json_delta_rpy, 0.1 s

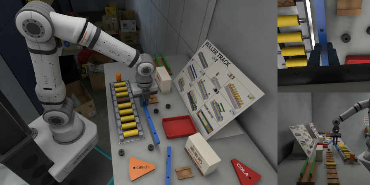R 318 -294 78, 0 0 -100, 75 -67 0, 15. Base. Camera -152 -588 683, 60 41 -69, 56 -83 -1

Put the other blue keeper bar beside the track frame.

{"arm": {"position": {"x": 1.1, "y": -2.4, "z": -15.9}, "grip": 0.00}}
